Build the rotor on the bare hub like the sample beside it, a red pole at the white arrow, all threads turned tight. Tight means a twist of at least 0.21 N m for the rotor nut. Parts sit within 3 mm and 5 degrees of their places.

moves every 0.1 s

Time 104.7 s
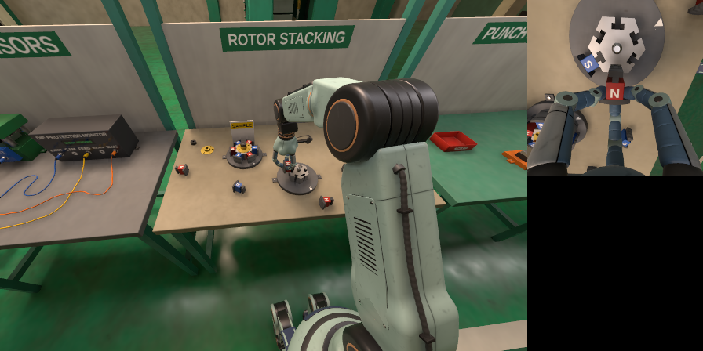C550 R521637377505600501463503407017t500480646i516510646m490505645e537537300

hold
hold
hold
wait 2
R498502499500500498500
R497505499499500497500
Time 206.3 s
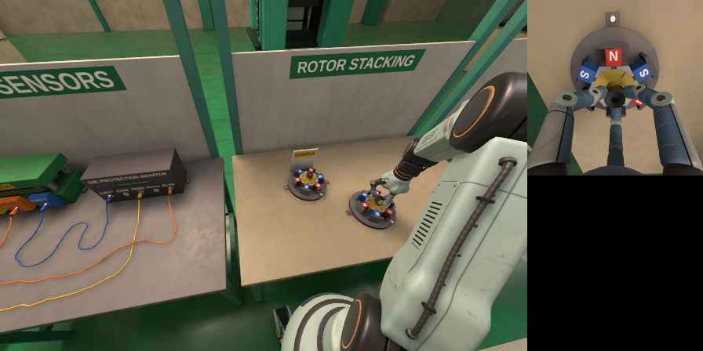C550 R620656347500600500548500588025t500479646i518510646m483512646e581534295

R500500499500556501500
R499500499500556500500
R499499499500555500500
R499500499500555500500
R499500500500555500500
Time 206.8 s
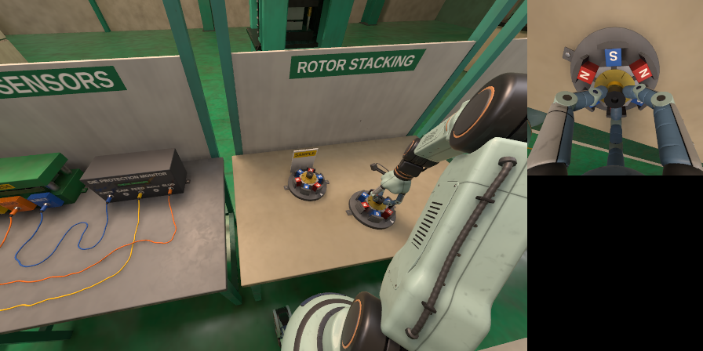C550 R620656347500600500600500502025t500479646i518511646m484512646e581534296

R499499500500555500500
R499499500500555500500
R499500500500555499500
R499500500500556499500
R499499500501556500500
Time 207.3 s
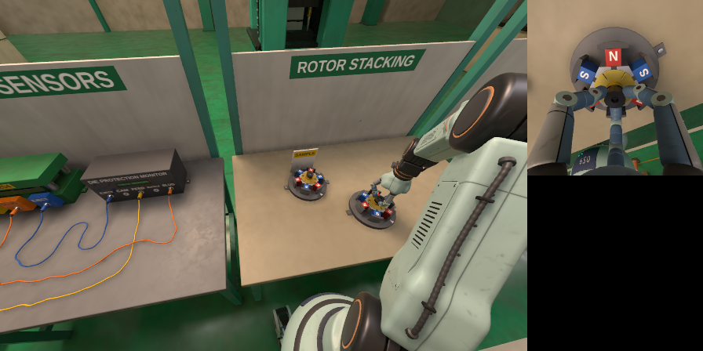C550 R620656347500600500553500415025t500479646i518510646m484512646e581534296

R499499500501555500500m511488493
R499500500500556500500
R499500500500555500500
R499499501500552500500
R500499501500531500500
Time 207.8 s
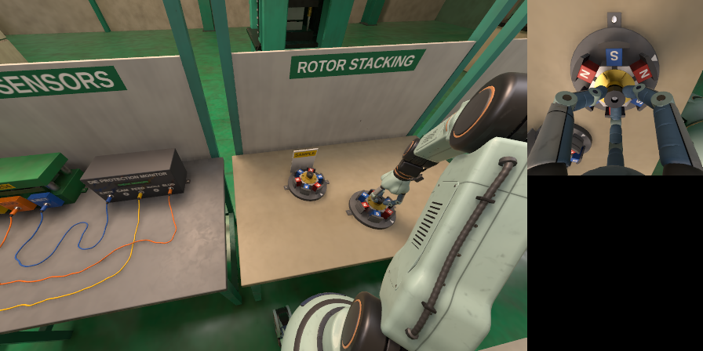C550 R619656347500600500459500409025t500479646i518510646m484511646e581534296

R500500501500511500500
R500500501500502500500
hold
hold
R500499500500497500500t500508497i491495496m508492495
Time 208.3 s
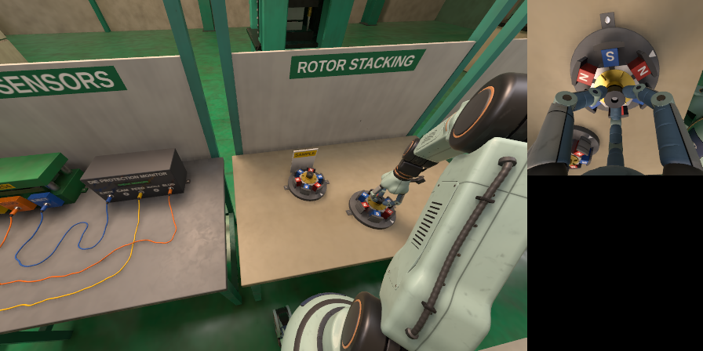C550 R620656347500600500455500411025t500479646i518510646m484511646e581534296

R500499500500492500500t500503499i497498499m503497499
R500500501500486500500t500499500i501500500m499501500
R499500501500478500500t500497500i503501500m498502500
R499500500500463500500t500496500i504501500m497502500
R500500500500449500500
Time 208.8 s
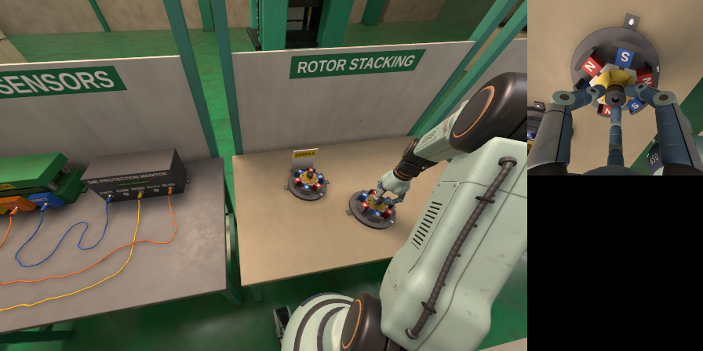C550 R619656347500600500500500400033t500475646i521512646m480513646e581534296

R500500500500443500500t500498500m497502500
R500500500500441500500i501501500m497501500
R500500500500442500500t500499500
R500500500500442500500t500499500i501501500m498500500
R500500500499443500500
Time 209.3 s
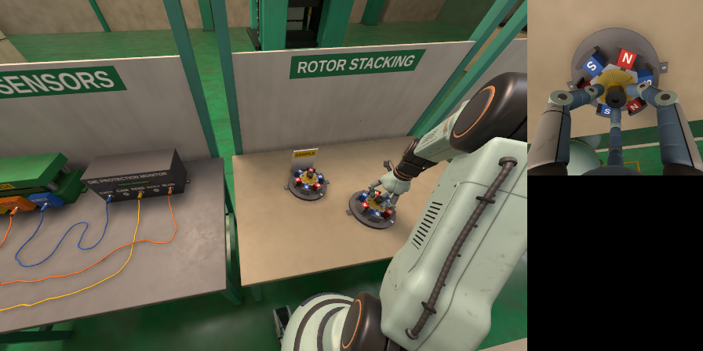C550 R619656347500600500589500455038t500473646i523513646m477514647e581534296

R500500500499442500500t500499500
R500500500500442500500
R500500500500442500500
R500500500500441500500
R500500500500441500500
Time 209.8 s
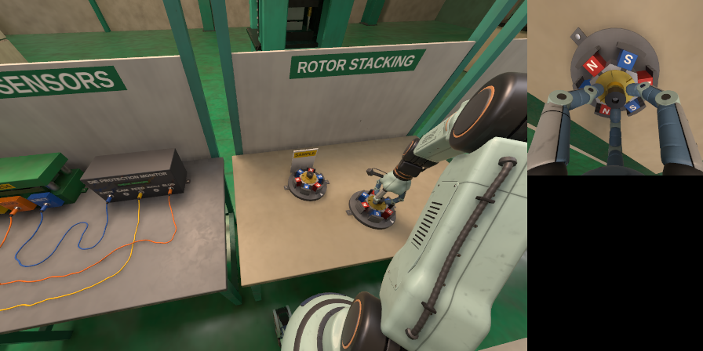C550 R619656347500600500580500560039t500473646i524513646m477514647e581534296

R501500500500441500500
R500500500499442500500
R500500500499442500500
R500500500500442500500
R500500500500442500500
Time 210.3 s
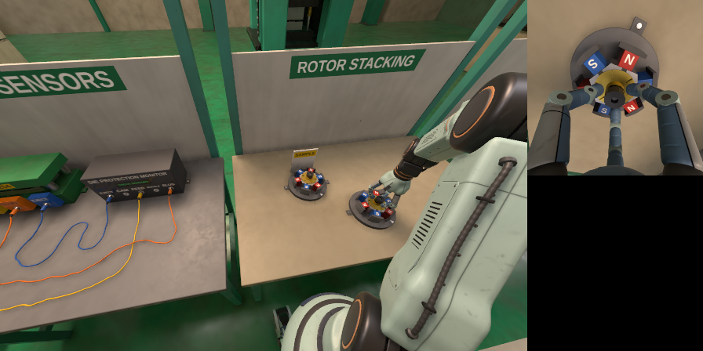C550 R619656347500600500483500599039t500473646i524513646m477514647e581534296

R500500500500441500500
R500500500500443500500
R500500500500446500500
R500500500500467500500
R500500500500488499500
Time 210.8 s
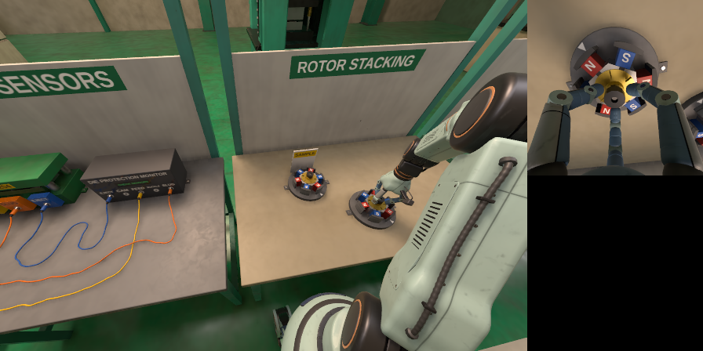C550 R620656347500600500415500553039t500473646i524513646m477514647e581534296

hold
hold
R500500500500512500500t500504500i496498500m504497500
R500500500500522501500
R500500500500517501500t500504500m504497500
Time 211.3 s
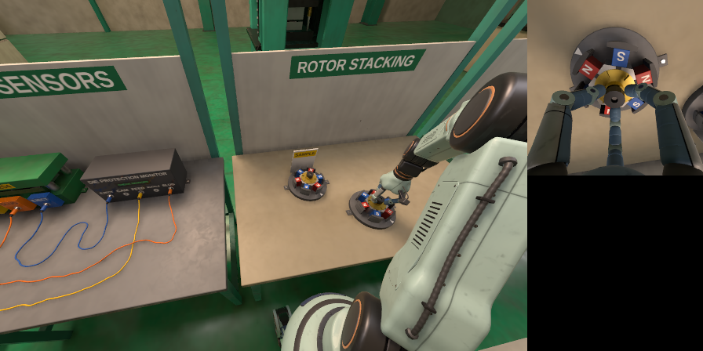C550 R619656347500600500427500568032t500476646i521512646m480512647e581534296

R501500500500508500500t500504500i496498500m504497500
R500500500500503500500t500499500m504497500
R500500500500503500500t500499500i496498500m501500500
R500500500500507500500t500504499i497498499m504498498
R500500499500514500500t500509497i492496496m509495495
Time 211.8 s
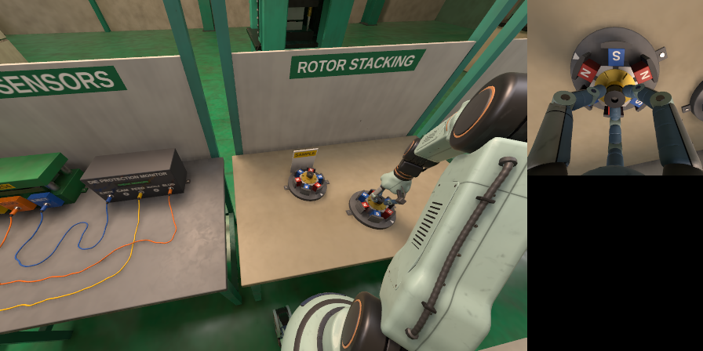C550 R620656347500600500435500576028t500477647i519510647m482511647e581534296

R500500499500530500500t500509497i491495495m510494495
R500500500500546500500m510493495
R500500500500553500500i490496495
R500500500500554500500t500508497i489495495m511492494
R500500500500554500500t500509496i487495494m513491493
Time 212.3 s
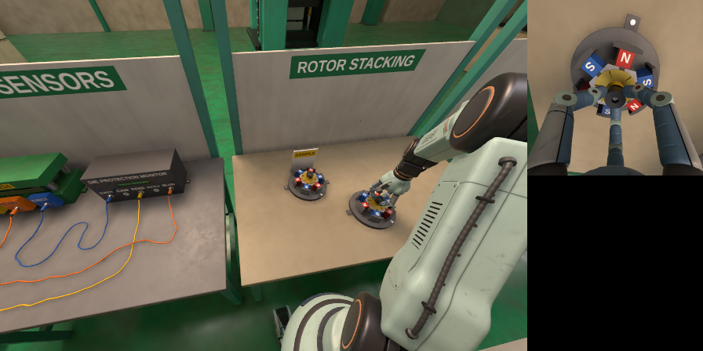C550 R620656347500600500518500598026t500479646i518509646m483511646e581534296

R500500500500554500500t500510496
R500500500501554500500i486495494
R500500500501554500500
R500499500500554500500
R500500500500555500500
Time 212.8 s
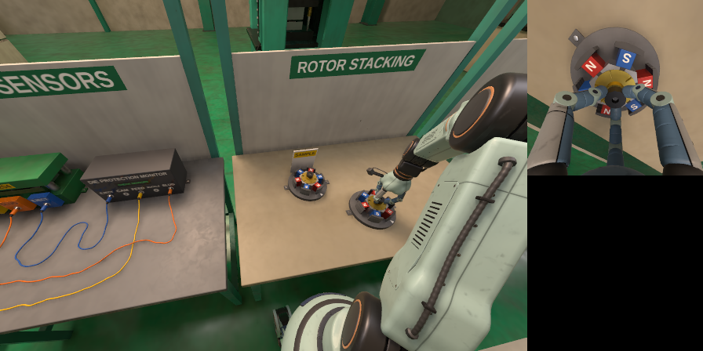C550 R620656347500600500593500536026t500479646i518510646m483511646e581534296

R500500500501554500500
R500499500501554500500
R500500500500554500500
R500500500500555500500
R500500499500555500500
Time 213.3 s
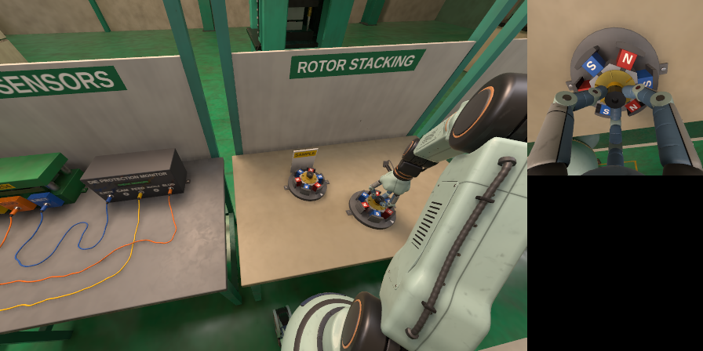C550 R620656347500600500579500439026t500479646i518510646m483511646e581534296

R500500499500550500500
R500500500500531500500t500508497i487498495m510491495
R499499500500512500500t500509496i484500494m510488494
R499499499m510486493
Ri483502493m510485493
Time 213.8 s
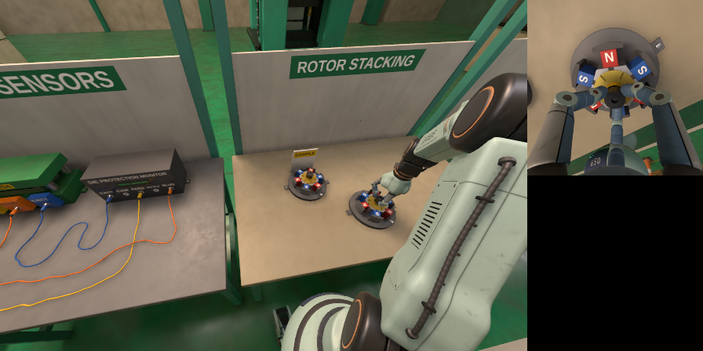C550 R620656347500600500551500414025t500480646i519507646m484513646e581534296

Rt500512494i479500490m514483490
R499500499500503500500t500523488i467492480m526476479
R499499499500508500500t500532479i458486466m536471465
R499499499500520500500i458486466m536471464
R499499499500530500500i458487466
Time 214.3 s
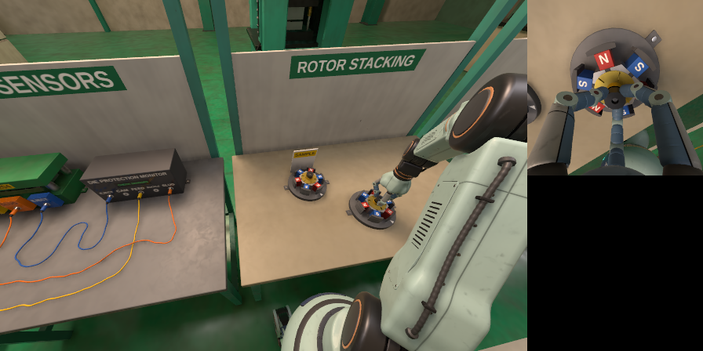C550 R620656347500600500532500405023t500481645i518505645m486514645e581534296

R499499499500522500500i457488467m535470465
Ri456490467m534468465
hold
hold
R499499499500522500500
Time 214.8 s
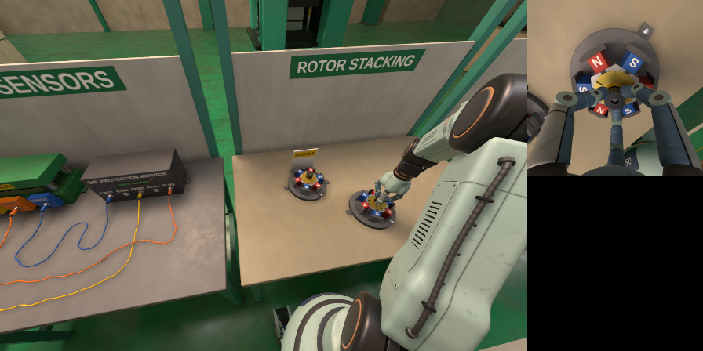C550 R620656347500600500515500401023t500481645i517506645m484513646e581534296

R499499499500539500500t501531480i457490467m535469465
R498499499500529500500
R498499499500512500500
hold
Rt501530480i456491467m534468465
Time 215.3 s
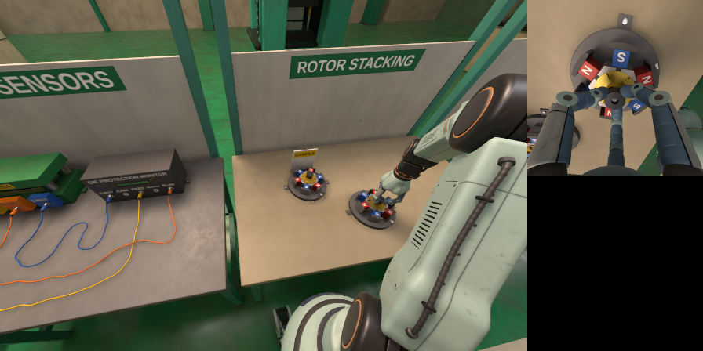C550 R620656347500600500481500402023t500481645i517507645m484513646e581534296

hold
R498499500500498500500t500517492i474495486m522483486
R498499500500496500500t500501500i500499500m501500500
R498499499500490500500t500498500i502500500m499501500
R498499499500483500500t500496500i503501500m498502500
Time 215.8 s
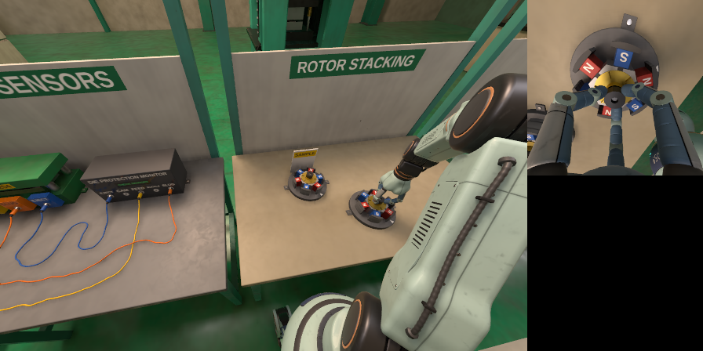C550 R620656347500600500491500400028t500478646i520508646m482513646e582534296

R499500500500471500500t500497499i503502499m498502499
R499500500500458500500
R500500500500451500500
R500500500500449500500t500501500
R500500500500460500500
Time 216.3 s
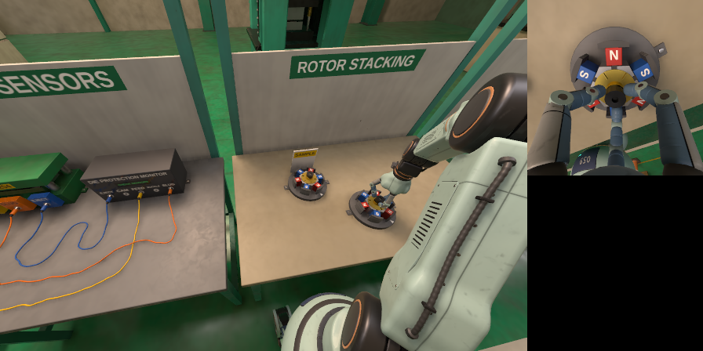C550 R620656347500600500566500425033t500476645i522510645m480515646e581534296

R500500500500481500500t500500501i501501501m498500501
Rt500498501
hold
Rt500498500i500502500m498499500
R500500500501504500500t500504501i496500501m503496500
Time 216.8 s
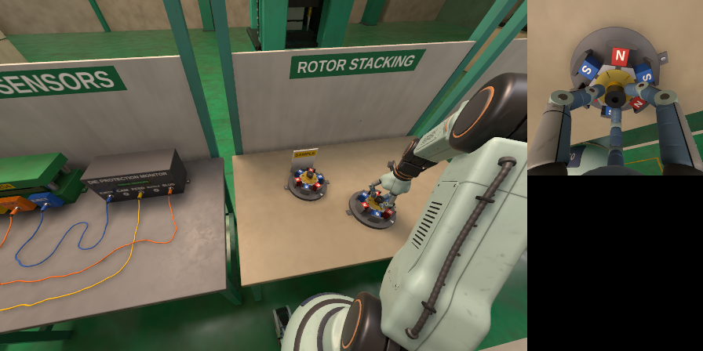C550 R620656347500600500572500431036t500474646i523511646m478514646e581534296

R500500500501512500500t500504501
R500499500500514500500t500504500
R500499500500509500500t500501500i495498500m504497500
R500500500500505500500i499500499m504497500
Rt500507497i491496496m507495496
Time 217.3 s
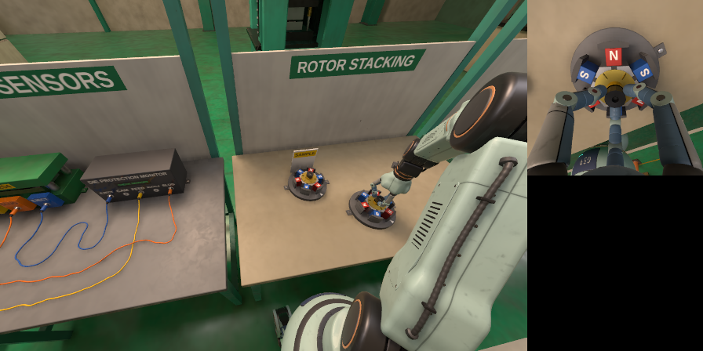C550 R620656347500600500560500420028t500478647i520510647m482511647e581534296

R500500500500502500500t500521489i474486484m523486484
R500500500500503500500t500527485i467482477m530482477
R500500500500507500500t500525486m529482479
R500499500500515500500t500526485i467484476m530481477
R500499500500521500500t500529483i463483472m533478473
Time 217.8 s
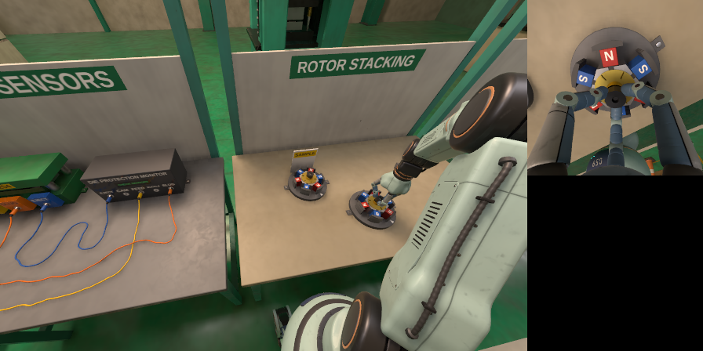C550 R620656347500600500546500411024t500481645i520506646m485512645e581534296

R500499500500523500500t500531480i459483467m535476468
R500499500500519500500t500532479i457484465m535473466
Ri455486465m533471466
Ri455489466m532469466
Ri455491467m531468466
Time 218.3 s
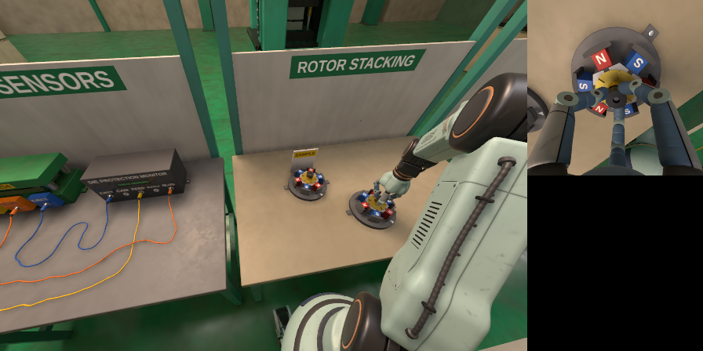C550 R619656347500600500527500404023t500482645i521501645m488515645e581534296

Ri454492467
R501498499500499500500t500517491i472495486m520482485
R501498499500496500500t500501500i500499500m501500500
R501499499500491500500t500498500i502501500m499501500
R501499499500483500500t500496500i503502500m497502500
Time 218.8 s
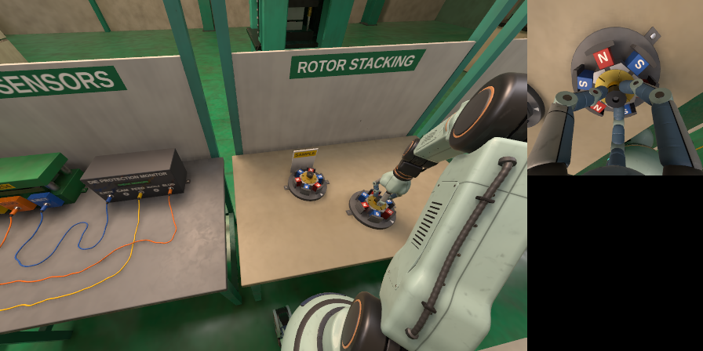C550 R619656347500600500536500407028t500479646i523502646m486516646e581534296

R501500500500474500500t500495500i503505500m494502500
R500500500500465500500t500494500i502508500m492500500
R500500500500469500500t500496501i500508501m493498501
R500500500500484500500i499506501m496497501
Rm498498501
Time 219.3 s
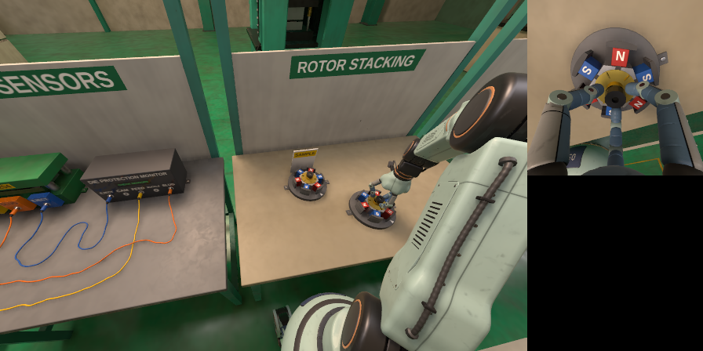C550 R620656347500600500573500431038t500473646i524512646m477515646e581534296

Ri500502500
Ri500501500
R500500500500505500500t500505500i496499500m504497500
R500500500500513500500
R500499500500514500500t500505500i496498500m505497500
R500499500500509500500t500505500i496498500m505497500
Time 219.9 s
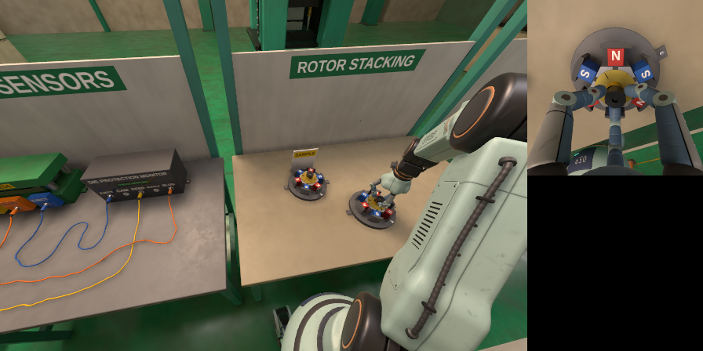C550 R620656347500600500562500422030t500477647i520512646m480512647e581534296

R500500500500504500500t500503500i496498500m505497500
R500500500500503500500t500506497i492496497m508495496
R500500500500503500500t500519490i476486485m524485484
R500500500500502500500t500531481i463479470m536478469
R500500500500507500500t500534477i460479464m539476463
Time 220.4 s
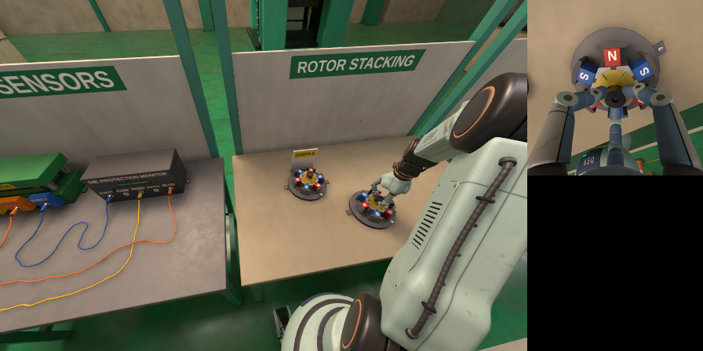C550 R620656347500600500557500418024t500480646i519509646m484511646e581534296

R500499500500516500500t500533478i460480466
R500499500500521499500m538475465
R500499500500523499500i459483466m536473465
R501498499500518500500t500531480i457487467
Ri456490467m532469466
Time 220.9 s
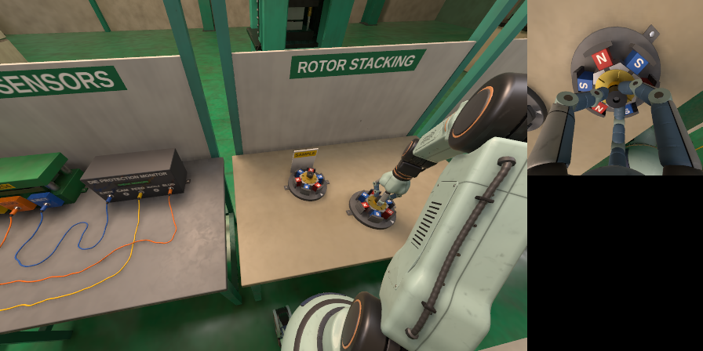C550 R619656347500600500527500404023t500482645i521501645m489516645e581534296

R501498499500502500500i455493467m531467466
R501498499
Ri455494468m531466465
R501498499500499500500t500517492i472496486m519480485
R501498499500497500500t500501500i500499500m501500500
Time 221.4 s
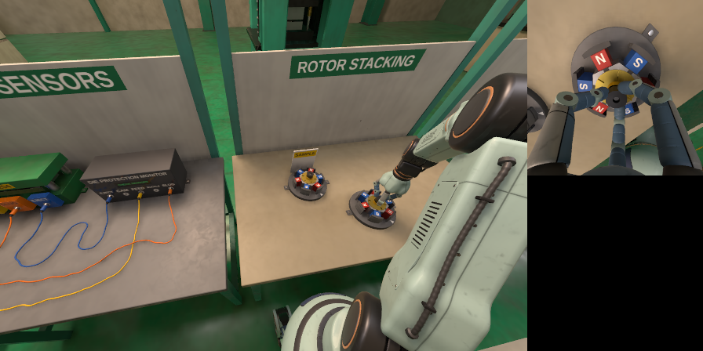C550 R619656347500600500527500404024t500481645i521501645m488516645e581534296

R501498499500491500500t500498500i502501500m498501500
R501499499500483500500t500496500i503502500m497502500
R501500500500474500500t500495500i503505500m493501500
R500500500500464500500t500494500i501508501m491499500
R500500500500467500500i500508501m493498500
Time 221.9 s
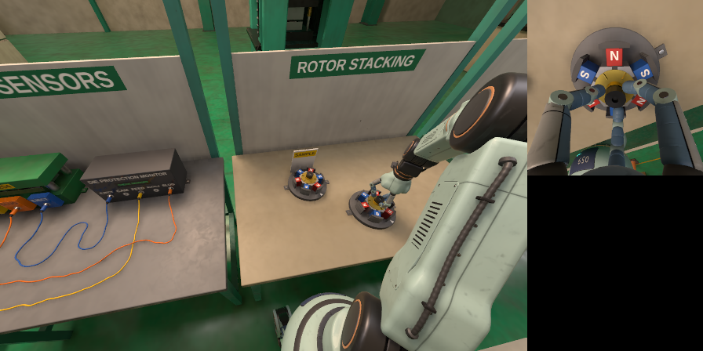C550 R619656347500600500567500426036t500474646i524508646m480516646e581534296

R500500500500484500500t500498501i499506501m496498501
Ri500504501m498498501
R500500500500500500500
Ri500502500
R500500500500504500500t500505500i495498500m504497500
R500500500500512500500i495498500
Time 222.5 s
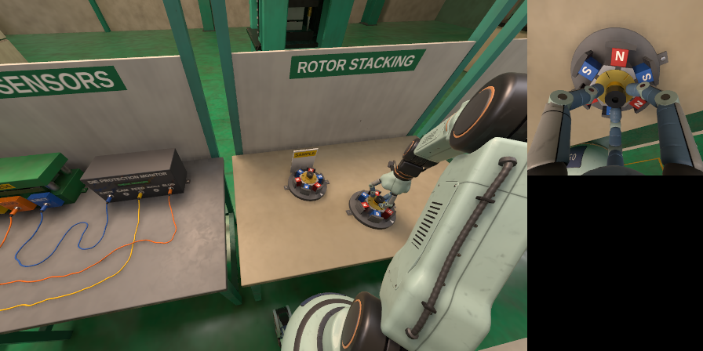C550 R620656347500600500571500430037t500474647i523513647m477514647e581534296

R500500500500514500500t500505500m504497500
R500500500500508500500t500505500i495498500m505497500
R500500500500504500500t500505500i499500500
R500500500500503500500t500501499i498499499m502499499
R500500500500502500500t500514493i481490490m518489490
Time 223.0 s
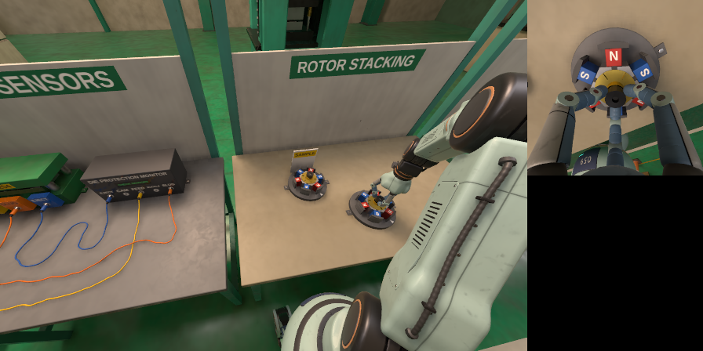C550 R620656347500600500560500420028t500479647i520511647m482511647e581534296

R500500499500502500500t500526485i467482477m531481477
R500500500500507500500
R500499500500516500500
R500499500500521499500t500527484i465483474m532479474
R500499500500523499500t500530481i461483469m534476469
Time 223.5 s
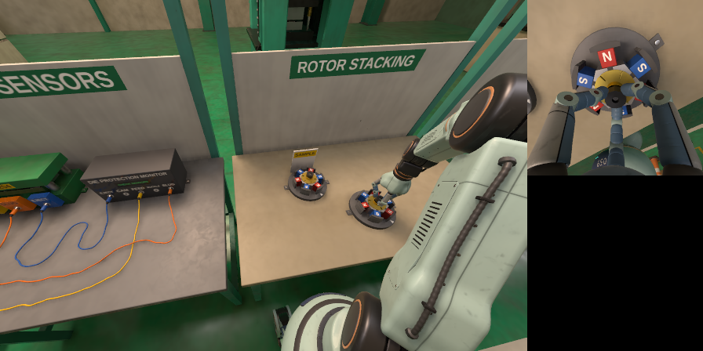C550 R620656347500600500542500409024t500481646i520506646m485513646e581534296

R500499500500518500500t500532478i457484465m536473465
R501499500500509500500i456486465m534471466
Rt500531479i455491466m532468466
R501498499i455493467m531467466
hold
R501498499500499500500t500517491i472495486m520480485
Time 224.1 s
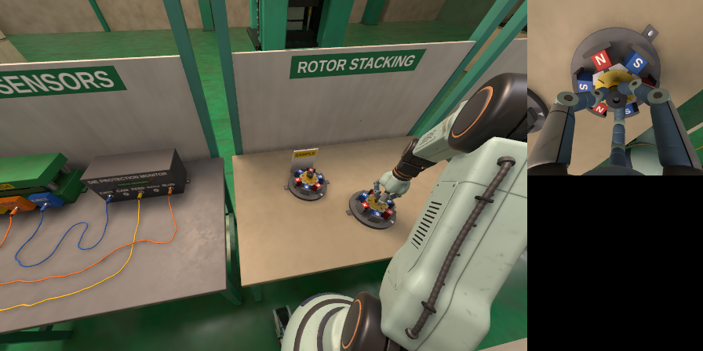C550 R619656347500600500526500404023t500482645i520501645m488516645e581534296

R501498499500496500500t500501500i500499500m501500500
R501498499500490500500t500498500i502501500m499501500
R501499499500483500500t500497500i503502500m497502500
R501500499500474500500t500495500i503506500m494501500
R500500500500464500500t500494500i502509501m492500500
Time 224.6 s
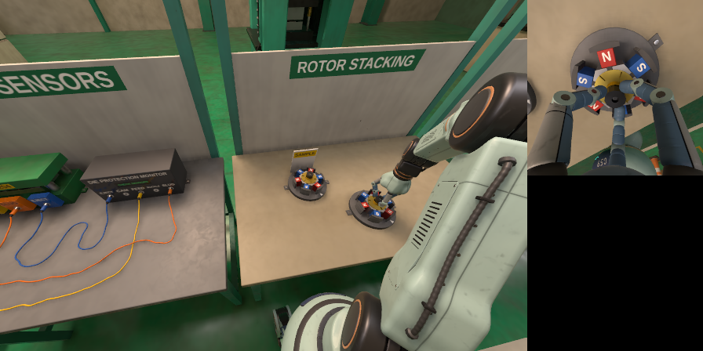C550 R620656347500600500550500414031t500477646i524503645m484517646e581534296

R500500500500468500500t500494501i501508501m493498501
R500500500500483500500t500498501i500506501m495497501
Ri499504501
hold
hold
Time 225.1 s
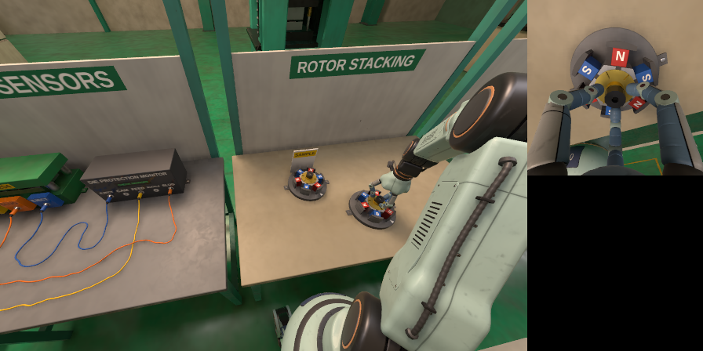C550 R620656347500600500574500432039t500473647i524513647m477514647e581534296

R500500500500509500500t500505500i495498500m504497500
R500500500500517500500
R500500500500514500500t500505500i495497500m505497500
R500500500500507500500t500505500i495497500m505497500
R500500500500503500500t500501500i499500500m505497500
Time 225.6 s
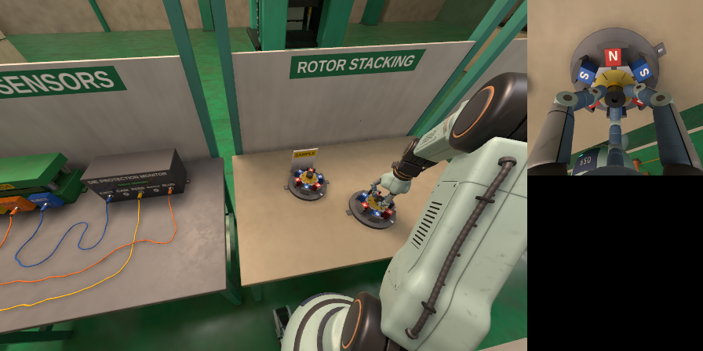C550 R620656347500600500559500420028t500478647i519511648m481511647e581534296

R500500500500502500500t500506497i491495496m508495496
R500500500500502500500t500519490i475486484m523486485
R500500500500504500500t500527485i467481476m531481476
R500500500500511500500i468483477
R499499500500519500500t500525486m530482478
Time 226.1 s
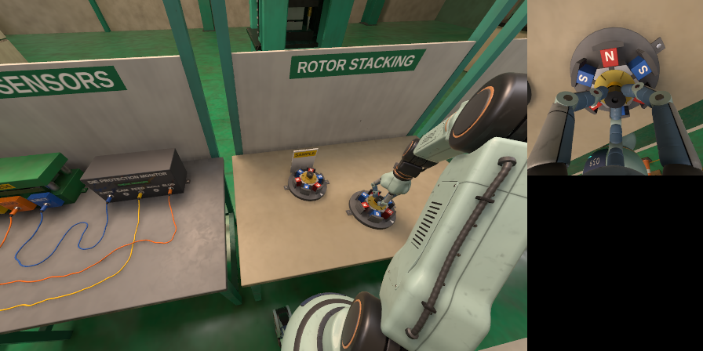C550 R620656347500600500549500413024t500481646i519507646m485512646e581534296

R500499500500523500500t500527484i464484474m532479474
R500499500500522500500t500530481i459484469m533475470
R500499500500513500500t500532478i455484464m535471465
Rt500532479i454486464m533470466
Ri454490465m532468465
